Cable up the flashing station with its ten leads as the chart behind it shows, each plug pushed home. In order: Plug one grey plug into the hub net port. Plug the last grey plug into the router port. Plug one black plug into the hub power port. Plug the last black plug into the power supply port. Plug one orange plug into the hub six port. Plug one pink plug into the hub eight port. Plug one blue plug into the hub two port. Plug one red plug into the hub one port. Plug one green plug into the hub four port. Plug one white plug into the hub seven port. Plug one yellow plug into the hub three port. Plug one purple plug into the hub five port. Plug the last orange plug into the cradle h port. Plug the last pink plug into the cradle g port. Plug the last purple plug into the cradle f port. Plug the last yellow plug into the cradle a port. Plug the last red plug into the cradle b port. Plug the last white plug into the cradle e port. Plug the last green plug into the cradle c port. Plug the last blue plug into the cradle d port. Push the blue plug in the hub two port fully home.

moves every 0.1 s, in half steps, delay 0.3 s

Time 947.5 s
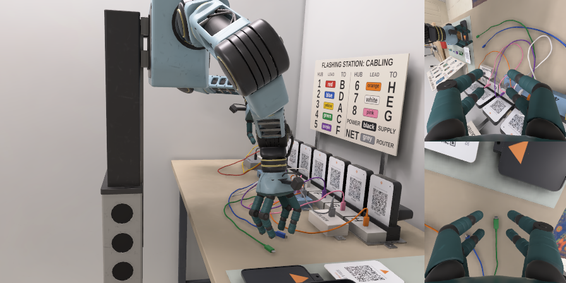C510 R541585447508598484412500452039t519473631i519528631m481527631r481472631e515492393 L542547547514571431484570569039t518528631i519472631m481472631r481527631e472504629

R499502499t500511500i500489500m500489500r500511500
R500506497t500507498i500488497m500490498r500512497
R500514494t500504500i500496500m500497500r500505500
R500524492t500504500i500495500m500496500r500504500
R498530490501498499500t500506498i500490497m500491497r500510497
R500532492t500518493i500473488m500474489r500527488
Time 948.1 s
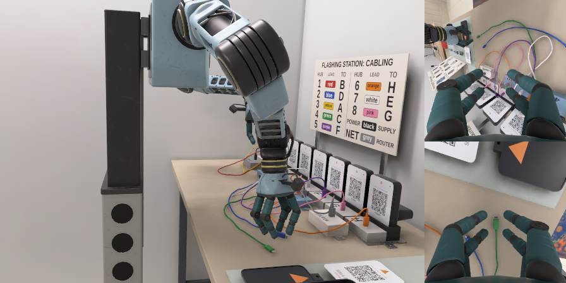C510 R541586447508598484412500452023t519480630i519520630m481520630r481481630e515492394 L541547547514571431484571569039t518528631i519472631m481472631r481527631e472504629

R498530493t500502500i500496499m500497500r500504499
R498526496t500508498i500488495m500489496r500512495
R499522499t500493504i500512506m500509505r500489505
R499520499
R497518500
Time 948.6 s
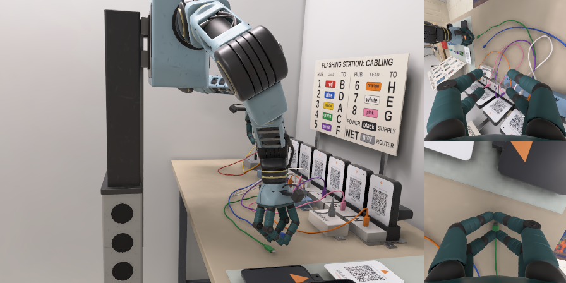C510 R541592445509598485413500451000t519489628i519506626m481508627r481493627e515494394 L542547547514571431484570569039t518528631i519472631m481472631r481527631e472504629

R497514500t500497501
hold
hold
Ri500501500m500501500
hold
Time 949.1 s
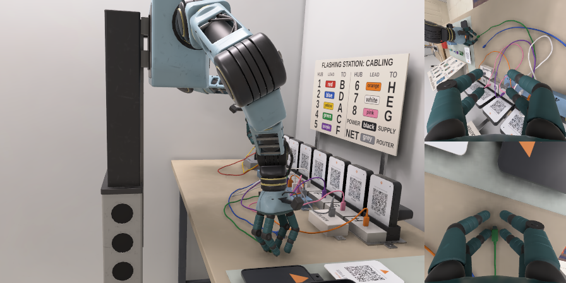C510 R541596445509598485413500451015t519484631i519515631m481516631r481484631e515497395 L542547547514571431484571569039t518528631i519472631m481472631r481527631e472504629

hold
Rm500484494r500516494
Rm500484494
Rm500485493r500515493
Rm500485492r500515492
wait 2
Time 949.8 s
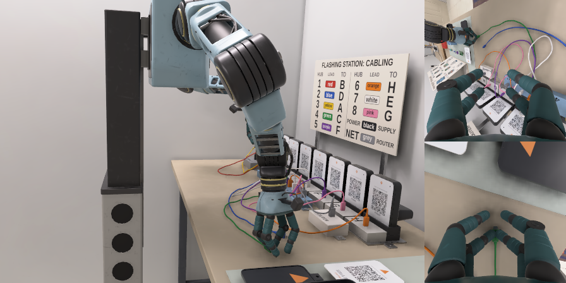C510 R541596445509598485413500451017t519484631i519516631m481507628r481494628e515497395 L542547547514571431484571569039t518528631i519472631m481472631r481527631e472504629

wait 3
R500494500 Lt500503500i500498500m500497500r500503500
R500486500
R499472504 Li500498500m500498500
R500460511501502501500
R502450530507504504500
R507446548511504505500
R509442563516506507500
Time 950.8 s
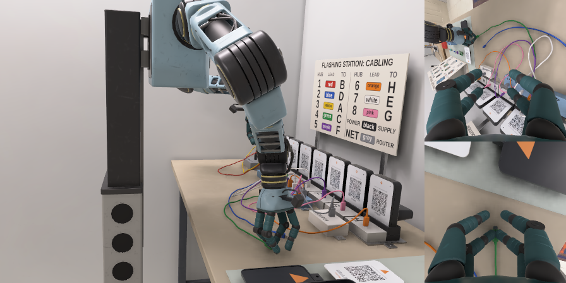C510 R541594446509598485413500451017t519484631i519517631m481507628r481494628e515496395 L542547547514571431484571569043t518530631i519471631m481470631r481530631e472504629

R511440576519506506500
R511442582522508509500
R513448586524510509500
R513458592530512512500
R516470597536514514500 L497500497
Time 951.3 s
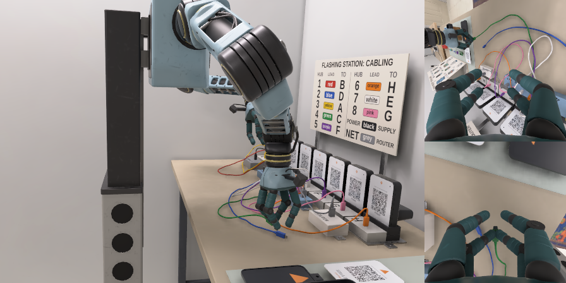C510 R543582457505600494411502454017t519484631i519517631m481507628r481494628e517494395 L542547547514571431484571569044t518530631i519470631m481470631r481530631e472504629

R518480604543516516500 L498506484
R516486606544516517500 L500514467
R518490607547518517500 L502526442499502499500
R518490607547518517500 L504536419
R519492605547518517500 L505540406
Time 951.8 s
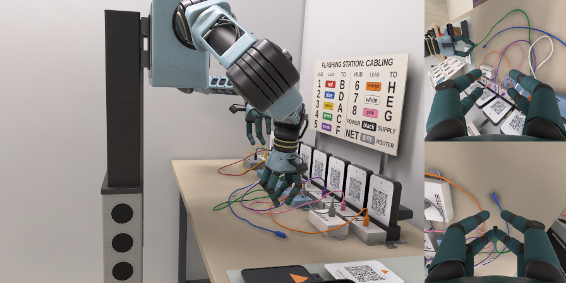C510 R546576476496599516407503463017t519484631i519517631m481507628r481494628e521499399 L542548546514571431484571569044t518530631i519470631m481470631r481530631e472504629

R517492601546518515500 L507542408
R513494586537514513500 L510538425501500499500
R509494566530512509500 L514532444
R506496541 L513524466
L511518480
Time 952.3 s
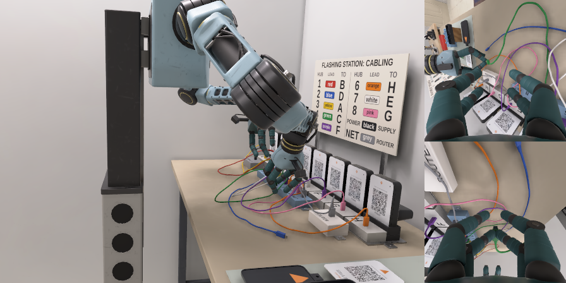C510 R550574498489588546403501475017t519484631i519517631m481507628r481494628e523507405 L543555530513570430485571569044t518530631i519470631m481470631r481530631e478515620

hold
hold
R497500500 L499500499
hold
hold
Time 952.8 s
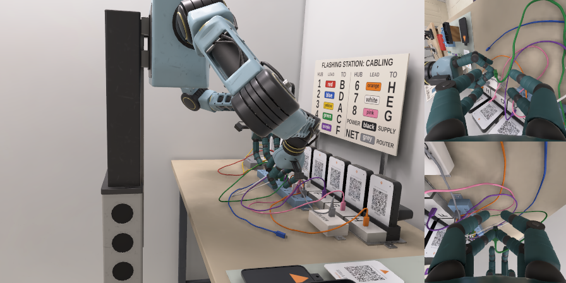C510 R551573505488582555402500479017t519484631i519517631m481507628r481494628e523510408 L545560523514571431485571569044t518530631i519470631m481470631r481530631e482520614

hold
L500506494499498499500t500495500i500505500m500505500r500495500
L501514487494498497500
L504528479491498497500t500495500i500505500
L506538470487496499500t500495500i500505500m500504500r500495500
L505540466486496498500t500495500i500505500m500504500r500495500
L500536467489496498500t500495500i500505500m500504500
L493528472491498497500t500495500i500505500m500504500r500496500
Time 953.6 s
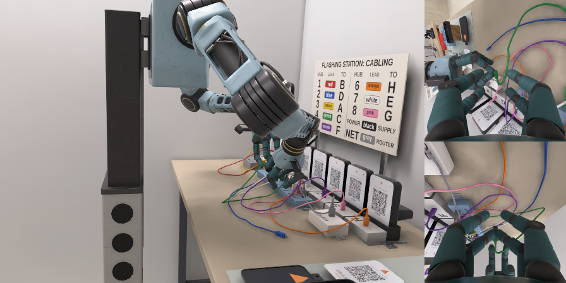C510 R551573505488582556402500479017t519484631i519517631m481507628r481494628e523510408 L546562522515569429485572567035t518526631i519474631m481474631r481526631e481521613

L488520478496498499500t500495500i500505500m500504500r500496500
L487512485t500495500i500505500m500504500r500496500
L487506491t500495500i500505500m500504500r500496500
Lt500495500i500505500m500504500r500496500
L494500497t500495500i500505500m500504500r500496500
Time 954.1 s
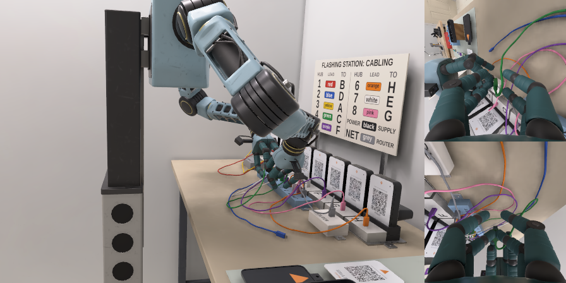C510 R551573505488582556402500479017t519484631i519517631m481507628r481494628e523510408 L546568515517563425485577562021t518519631i519481631m481480631r481520631e480525608

Lt500495500i500505500m500499500r500496500
Lt500495500i500505500r500496500
Lt500495500i500505500r500496500
Lt500495500i500505500r500496500
Lt500495500i500505500r500501500
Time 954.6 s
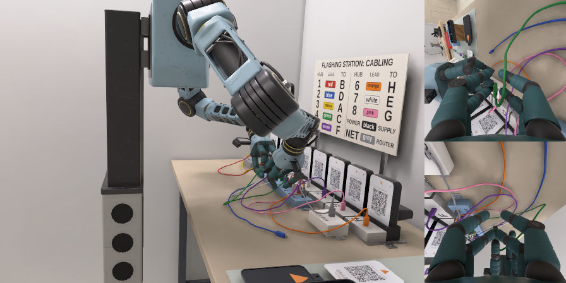C510 R551573505488582556402500479017t519484631i519517631m481507628r481494628e523510408 L545569514517563425484577561007t518511631i519488631m481485631r481515631e480526608

Lt500495500i500505500
Lt500494499i500506499
Lt500494499i500507499
Lt500491496i500513494m500510497r500489496
Lt500482489i500527483m500525489r500475487
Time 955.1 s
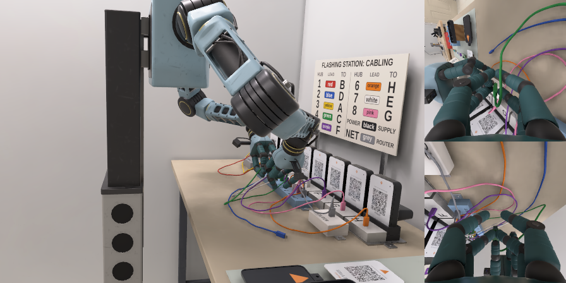C510 R551573505488582556402500479017t519484631i519517631m481507628r481494628e523510408 L545569514517563425484577561000t518506632i519493632m481482631r481513631e480526608

Lt500473481i500539469m500537478r500464476
Lt500471479i500542465m500535476r500465474
hold
hold
Lt501500497i500510493
Lt501514500i500493499
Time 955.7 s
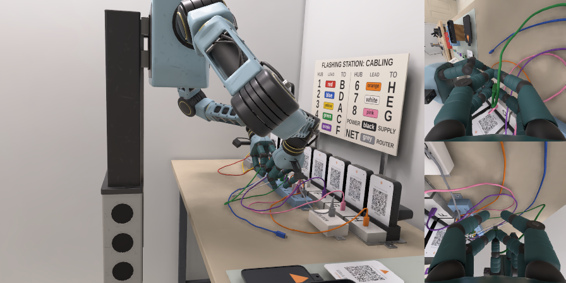C510 R551573505488582556402500479017t519484631i519517631m481507628r481494628e523510408 L545569514517563425484577561000t518503631i519494632m481489629r481507629e480526607

hold
Li500492500
Li500492500
hold
hold
hold
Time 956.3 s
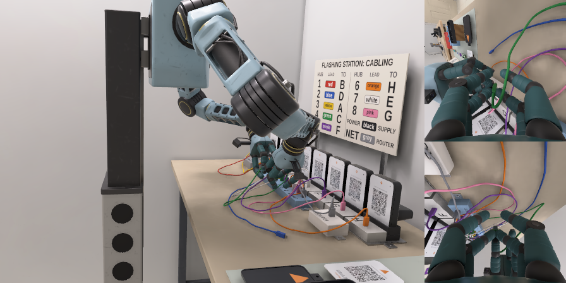C510 R551573505488582556402500479017t519484631i519517631m481507628r481494628e523510408 L545569514517563425484577561012t519516631i519488631m481489629r481507629e480526607

hold
Rm500493496r500508496
Rm500500501r500501500
Rt500498500i500502500m500502500r500498500
Rt500493500i500507500m500509501r500490501
Rt500489500i500511500m500519502r500483502
Rm500522503r500483503
Rm500514502r500487502
Rm500506501
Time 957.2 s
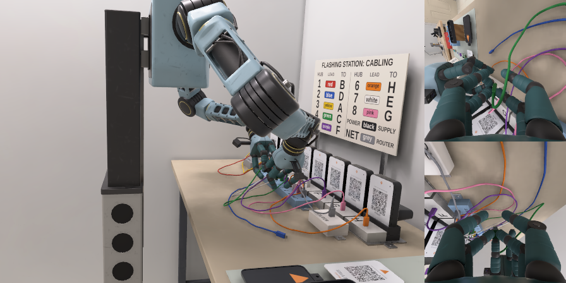C510 R551573505488582556402500479024t519480631i519520631m481511628r481489629e523510408 L545569514517563425484577561017t519517631i519483631m481489629r481507629e480526608

hold
Rr500498500
R497496497
R500494492
R501488482
R505480472
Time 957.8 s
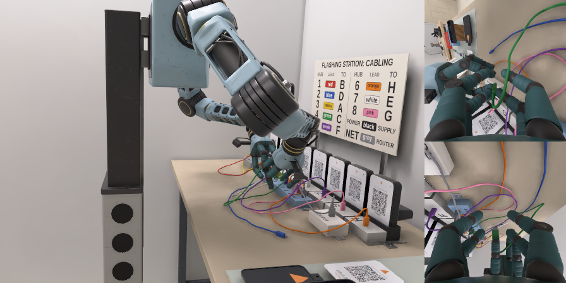C510 R551573505488582556402500479039t519472631i519528631m481527631r481473631e523510408 L545569514517563425484577561017t519517631i519483631m481489629r481507629e480526608

R508476471 L499496510503500500500
R512476484500502500500 L502490527507500501500
R518482516499506501500 L509480555514500502500
R525488559499508501500 L513468586521500504500
R531494595497512500500e532560580 L518458613527500506500
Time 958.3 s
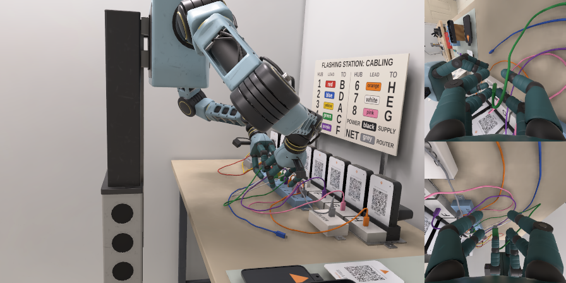C510 R552570501489582556402500479039t519472631i519528631m481527631r481473631e523507405 L545569514517563425484577562017t519517631i519483631m481489629r481507629e480526608

R534498616496512499500 L520454625531502507500
R535500626496514499500 L521458632533502509500
R534500630496514499500 L521468635536502509500
R534500630496516499500 L521480635536502509500
R533500629494516497500 L522492638536502509500
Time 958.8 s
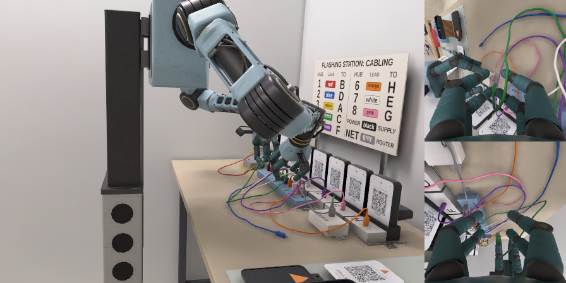C510 R557569512491583555401499484039t519472631i519528631m481527631r481473631e527514414 L548564531515574435483567572017t519517631i519483631m481489629r481507629e481518616

R534498628494516497500 L522500638536502509500
R534498628494514497500 L523504639537502507500
R535498629497514497500 L523506639538500509500
R534500628497514497500 L523508639538500509500
R531500614497514497500 L523506639538500509500
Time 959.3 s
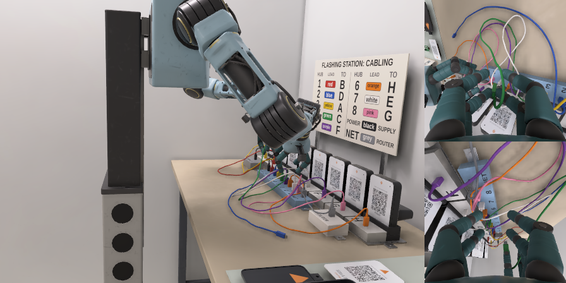C510 R565569538496585553400499494039t519472631i519528631m481527631r481473631e536521439 L552560559510588454480547586017t519517631i519483631m481489629r481507629e482508625

R524498591497512497500 L522506638538502509500
R515498560 L523508636537502507500
R508498532 L521510635537502507500
L522522620534500507500
L523546598527500506500
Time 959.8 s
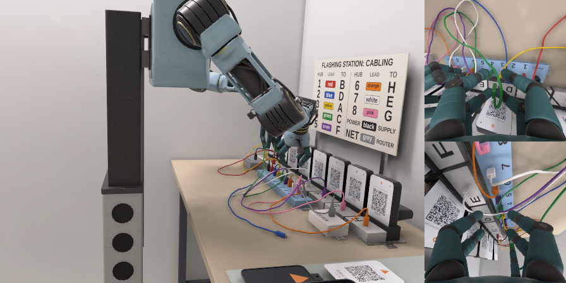C510 R572569562500586550400499503039t519472631i519528631m481527631r481473631e540519464 L558562587505597477479523595017t519517631i519483631m481489629r481507629e484502629

L523570569520500505500
L525586540
L523582519
L521566506
L518544501
